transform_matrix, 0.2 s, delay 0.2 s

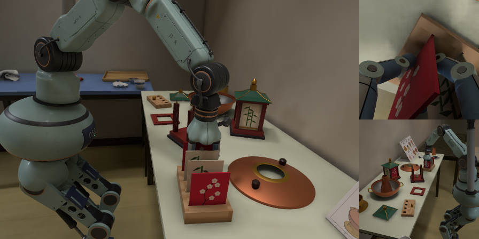R 451 -315 56, 0 6 -100, 4 -100 -6, 4, tips 0 -13 147, 8 5 147, -7 4 147. Base. Camera 336 -851 411, 9 92 -37, 100 -7 5
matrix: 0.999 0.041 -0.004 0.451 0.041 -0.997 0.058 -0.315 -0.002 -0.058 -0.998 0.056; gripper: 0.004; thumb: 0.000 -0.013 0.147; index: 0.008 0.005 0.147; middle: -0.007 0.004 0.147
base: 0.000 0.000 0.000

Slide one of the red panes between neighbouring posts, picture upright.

gripper: 0.000; thumb: 0.000 -0.005 0.143; index: -0.001 0.000 0.142; middle: 0.002 -0.001 0.141
